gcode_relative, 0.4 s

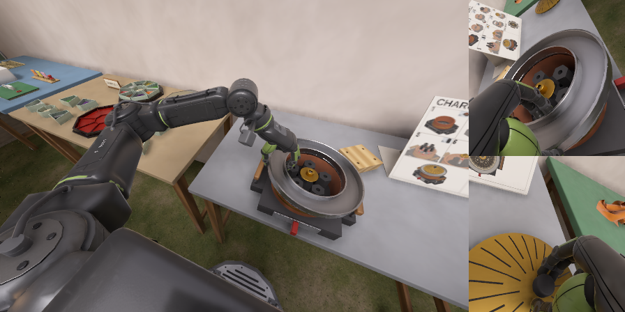R 430 -763 48, 4 -1 -100, 79 -61 4, 27, tips 15 25 124, 24 67 125, 6 67 126, -10 40 66, -21 39 59. L 415 24 154, 2 -3 -100, -25 97 -4, 42, tips 14 -18 124, 24 -75 126, 6 -75 126, -10 -43 55, -22 -42 51. Base. Head 23 48. Camera 95 27 514, 61 26 -74, 39 -92 0

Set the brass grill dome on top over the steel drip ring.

T1 G91 G1 X0.3 Y0.1 Z-0.2 A0.0 B0.0 C0.0 S4.1
T1 M100 (thumb) 1.9 14.6 -5.8
T1 M100 (index) -1.7 -7.4 -3.0
T1 M100 (middle) 0.0 -7.5 -3.7
T1 M100 (ring) 0.0 -0.1 -1.5
T2 G91 G1 X-1.1 Y5.3 Z-9.5 A-2.2 B-0.5 C-0.3 S26.8
M100 (base) 0.0 -0.1 0.0
